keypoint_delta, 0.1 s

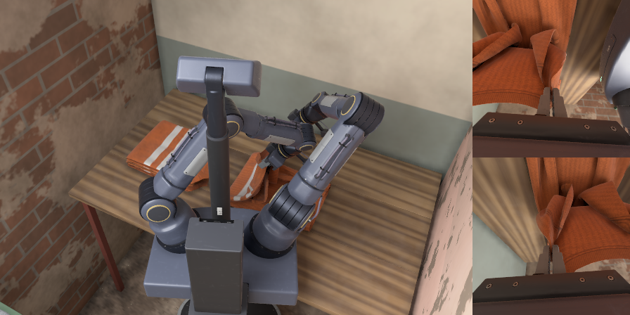R 177 1103 1222, -52 81 27, -46 0 -89, 4. L 91 1104 1061, -53 81 26, -45 0 -89, 4. Base. Camera 1340, 0 71 70, 100 0 0

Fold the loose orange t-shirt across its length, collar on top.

R491500506495500493500500500 L493500503500499502496499494 B500498491
